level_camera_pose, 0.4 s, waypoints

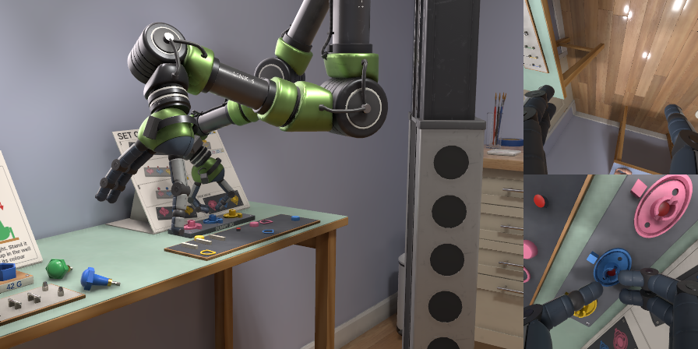R -138 402 1836, 9 99 8, -99 10 -4, 16, tips 0 -17 130, 12 16 131, -12 16 130. L -176 207 970, -33 93 -13, 79 19 -58, 126, tips 0 75 145, 12 -74 147, -12 -74 147. Base. Camera 1264, 0 16 99, 100 0 0
R466600709509599508401510496016t500500500i500500500m500500500 L456552493467593487579519442126t500500500i500500500m500500500 B500500500

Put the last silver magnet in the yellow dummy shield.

R474596700497599512405494532016i500501500
